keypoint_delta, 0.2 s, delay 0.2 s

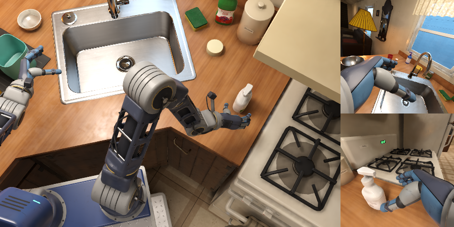R 253 1150 456, 38 63 68, 87 0 -49, 74, tips 13 -4 104, 18 83 105, 3 83 105, -10 83 102. L -360 925 531, 70 39 60, 64 3 -77, 81, tips 13 10 103, 18 -89 104, 3 -89 105, -11 -90 102. Camera 2177, 1 93 36, 100 -1 0

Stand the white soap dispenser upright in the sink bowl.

R525532545513500493487500507t500514501i500494501m500497500r500497500 L500500500500500500500500500
